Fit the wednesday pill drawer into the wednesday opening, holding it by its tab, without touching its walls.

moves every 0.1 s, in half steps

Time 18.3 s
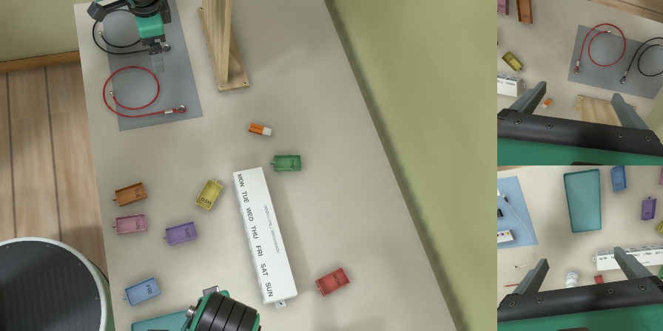C566 R505703257500600500471500596110e462661174 L465703403499600500470500596110e378662434

R499498499 L499498499500500500484
L503504492500498500500
L511516482500492500479
L527532470500484500500
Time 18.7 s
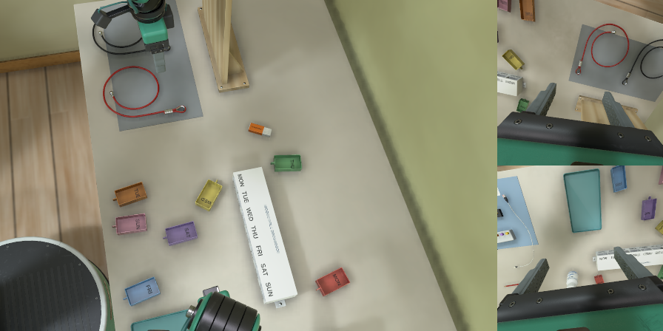C566 R505703256500600500471500596110e462661174 L467705400499600500466500594078e380663433

L543548461500478500485
L550564454498474504500
L552574450495470510484
L549580444489468515500
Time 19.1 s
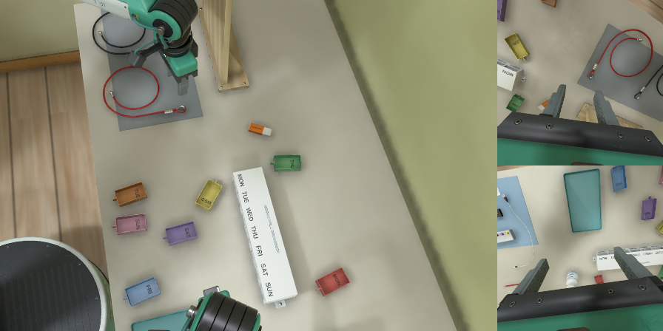C566 R505703257500600500471500596110e462661174 L479720390494600497447500585047e393668427

L542582442485468519484
L541580438481468523500
L538576432476468527485
L541570427472470528500
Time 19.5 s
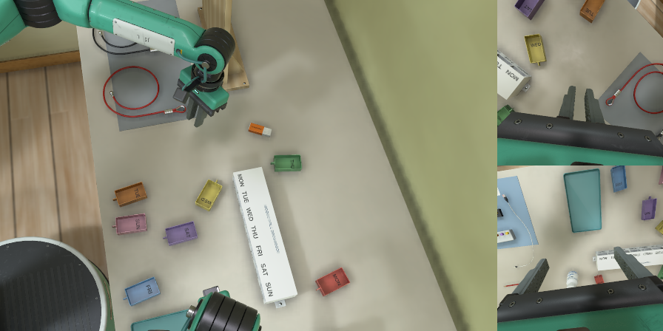C566 R505703256500600500471500596110e462661174 L488738376477595477428499569016e409679415

L544564427468470527500
L546558428468470524500
L544554433469472520500
L538548444475476514500
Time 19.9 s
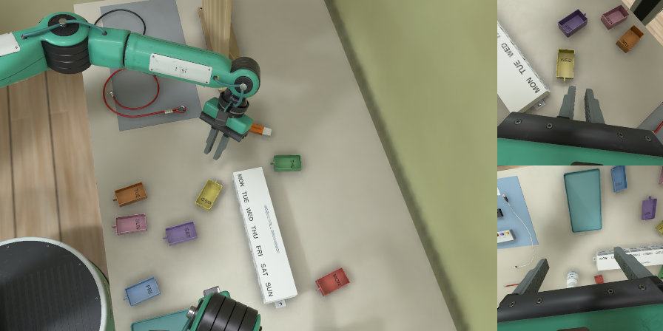C566 R505703256500600500471500596110e462661174 L499751361469581450415499552016e422692397

L530544459484482509500
L518534475490488504500
R496498501 L506524486496492501500
L502514493499494499500
